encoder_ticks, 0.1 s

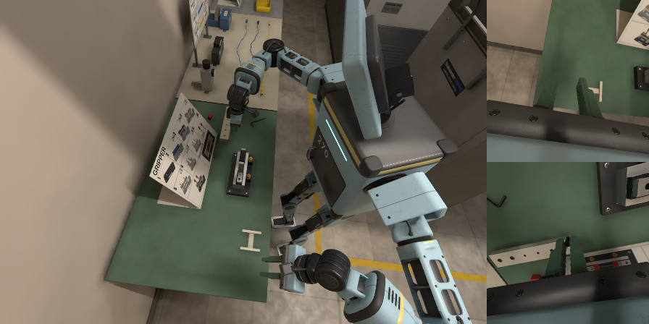R joints 91 67 -87 120 -96 87 -109, 378 -319 118, 0 -1 -100, 31 95 -1, 9. L joints 60 86 -44 137 -109 59 34, 409 316 236, 62 -25 -74, -36 -93 0, 30. Torso joints 506. Base. Camera 539 392 984, -15 -51 -85, -98 20 6
3084,2808,1059,3415,953,3042,812,9,2735,3031,1545,3611,805,2721,2435,30,506,0,0,2048

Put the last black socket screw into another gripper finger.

3094,2739,1074,3443,966,3071,906,0,2735,3031,1545,3611,805,2720,2435,30,506,0,0,2048
